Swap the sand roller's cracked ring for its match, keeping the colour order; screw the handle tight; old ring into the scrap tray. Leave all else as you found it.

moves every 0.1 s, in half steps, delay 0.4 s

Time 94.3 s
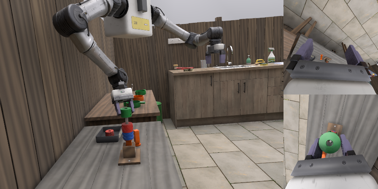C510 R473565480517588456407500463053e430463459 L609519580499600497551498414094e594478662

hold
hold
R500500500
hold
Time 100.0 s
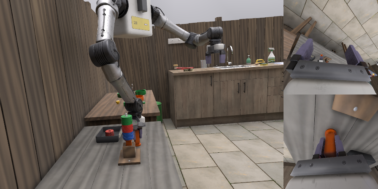C510 R480608514500600500411500454026e455494475 L609519580499600497551498414094e594478662

R500478500500498500500e502486486
R500452500500496500500
R500420497500496500500
R498402496500494500500
R497392492500492500500
R497392486500490500500
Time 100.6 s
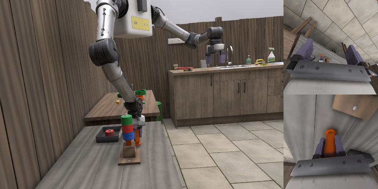C510 R480605514500600500412500453025e456493474 L609519580499600497551498414094e594478662

R495392479500484500500
R495394473500476500500
R495396465500472500500
R493398461501472501500
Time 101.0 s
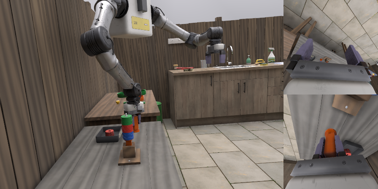C510 R480588513500600500413500450025e451482465 L609519580499600496551497414094e594478662

R492400456501474501500
R492402454500472500500
R490410444500470500500
R485420431500470500500
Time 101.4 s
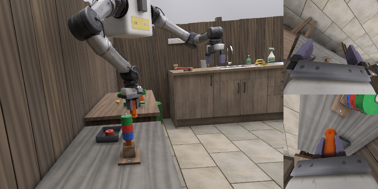C510 R479563507500600500423500436025e444466457 L609519580499600496551497414094e594478662

R485444417500470500500
R483468413500472500500
R488488431500480500500
R492496456499488499500
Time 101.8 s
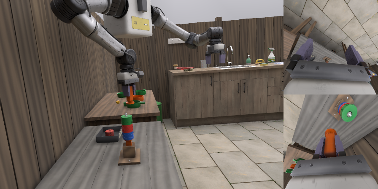C510 R477546499500600500435500424025e432449454 L609519580499600496551497414094e594478662

R495502479
R497502489500498500500
R498500493
R501500496500498500500
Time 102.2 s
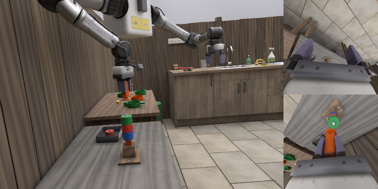C510 R473538482500600501451500413025e418438457 L609519580499600496551497414094e594478662

hold
R500500500
hold
hold
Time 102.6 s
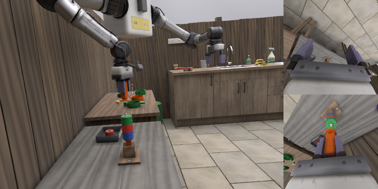C510 R473538479500600500453500412025e417437457 L609519580499600497551497414094e594478662

hold
R500516500
R500534497
R500550500
R499554499e542524487
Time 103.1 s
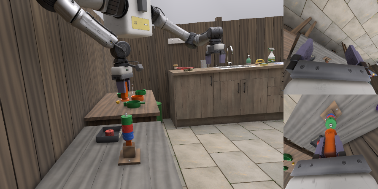C510 R473538479500600500453500412025e417437457 L609519580499600497551497414094e594478662

R500544500e535518489
R501526499
R500514500
R499510499
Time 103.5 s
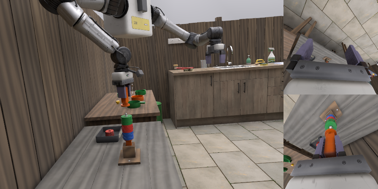C510 R473546479500600500453500412025e420439456 L609519580499600497551498414094e594478662

hold
R500502500
hold
hold
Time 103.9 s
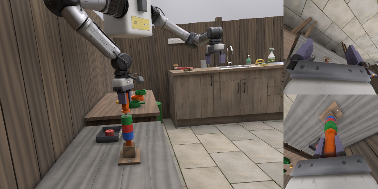C510 R473551479500600500453500412025e426442454 L609519580499600497551498414094e594478662

hold
R500504500
R501508501
R501512501
R500514500
hold
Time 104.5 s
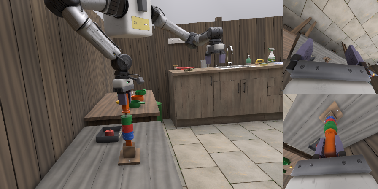C510 R473552479500600500453500412025e426443454 L609519580499600497551497414094e594478662

hold
hold
R500502500500544500500
R500502500500590500500
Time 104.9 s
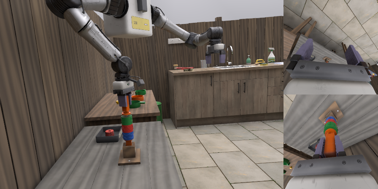C510 R473554479500600500453500412025e428444454 L609519580499600497551498414094e594478662

R500504500500612500500
R500504500500614500500
R500504500500614500500
R499504499500614500500
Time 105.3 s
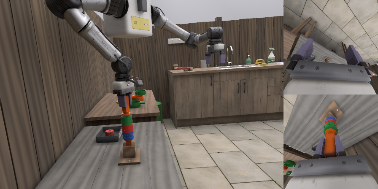C510 R473554479500600500445500417025e428444454 L609519580499600496551497414094e594478662

R499504499500614500500
R499504501500614500500
R499504501500614500500
R499504501500614500500e500502500
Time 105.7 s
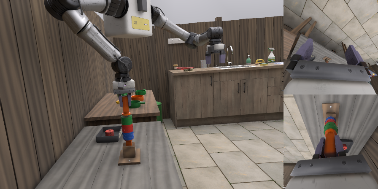C510 R473554479500600500400500491025e426446455 L609519580499600496551497414094e594478662

R500504500500614500500
R500504500500614500500
R499504501500614500500
R499504501500614500500
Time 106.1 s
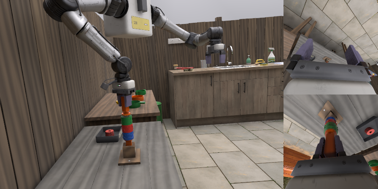C510 R473554479500600500424500565025e424447456 L609519580499600496551497414094e594478662

R499504501500614500500
R500504500500614500500
R500504500500614500500
R500504500500614500500
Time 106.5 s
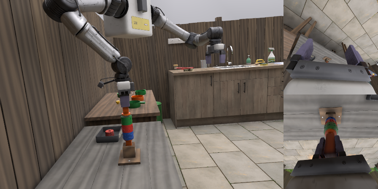C510 R473554479500600500493500600025e423447456 L609519580499600496551497414094e594478662

R499504501500614500500
R500504503500614500500e503502500
R501504501500614500500
R501504501500606500500
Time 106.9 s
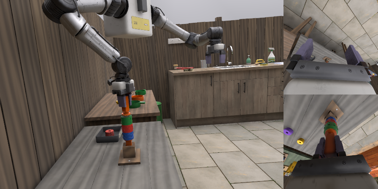C510 R473554479500600500567500574025e422448457 L609519580499600496551497414094e594478662

R500502500500570500500
hold
R500502500500506500500
hold
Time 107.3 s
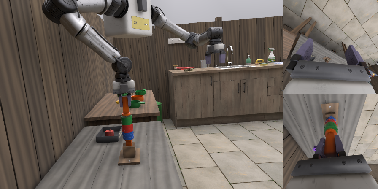C510 R473555479500600500600500504025e422448457 L609519580499600496551497414094e594478662

hold
R500502500500500500520
hold
hold
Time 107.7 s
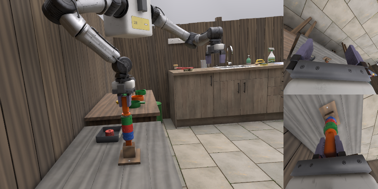C510 R473555479500600500598500483025e421449457 L609519580499600497551497414094e594478662

hold
hold
hold
R500500500500492500500
R499500501500456500500
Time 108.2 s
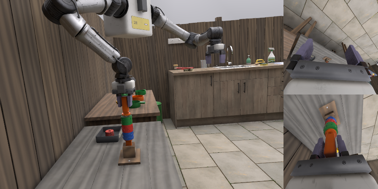C510 R473555479500600500598500482039e421449457 L609519580499600497551497414094e594478662

R499500501500416500500
R500500500500394500500
R500500500500390500500
R499500499500390500500
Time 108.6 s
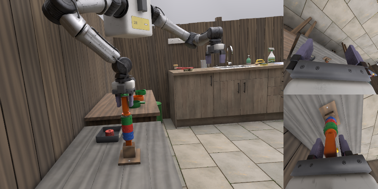C510 R473555479500600500599500484045e421449457 L609519580499600497551497414094e594478662

R500500500500388500500
R500500500500388500500e511494494
R500500500500388500500
R501500499500390500500
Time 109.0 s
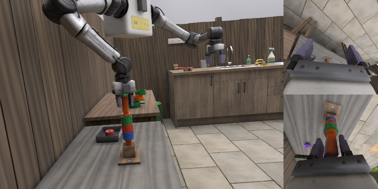C510 R473555479500600500588500548045e422448457 L609519580499600497551497414094e594478662

R499500499500390500500
R500500500500390500500
R500500500500390500500
R501500501500388500500
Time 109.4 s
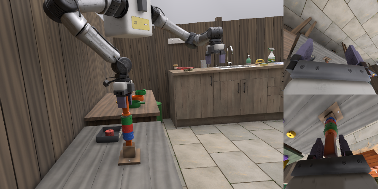C510 R473555479500600500527500596045e423447456 L609519580499600497551498414094e594478662

R500500500500388500500
R500500500500388500500
R500500500500396500500
R500500500500434500500
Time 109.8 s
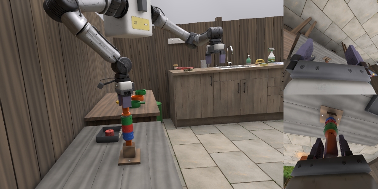C510 R473555479500600500452500588045e424447456 L609519580499600496551497414094e594478662

R500500500499474499500
R500500500
R500500500500500500460
R500500500500500500460
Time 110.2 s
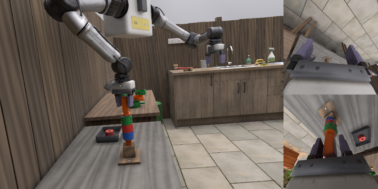C510 R473555479500600500404500529045e425447455 L609519580499600497551497414094e594478662

R500500500500500500460
R499500501500500500460
R500500500500500500467
hold
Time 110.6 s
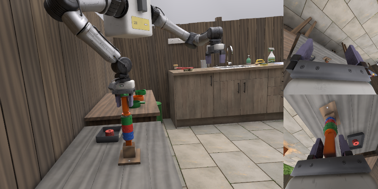C510 R473555479500600500402500517045e425447455 L609519580499600497551498414094e594478662

R500500500500508500500
R500500500500544500500e506496497
R500500500500584500500
R501500499500606500500
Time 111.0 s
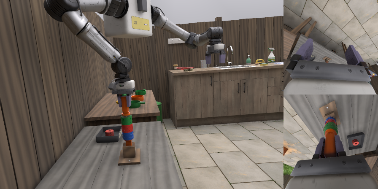C510 R473555479500600500401500517026e425447455 L609519580499600497551497414094e594478662

R500500500500610500500
R500500500500612500500
R500500500500612500500
R500500500500612500500
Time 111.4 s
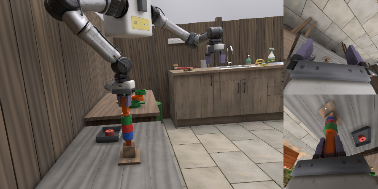C510 R473555479500600500411500545025e425446455 L609519580499600497551497414094e594478662

R499500499500610500500
R499500499500610500500
R500500500500612500500
R500500500500612500500
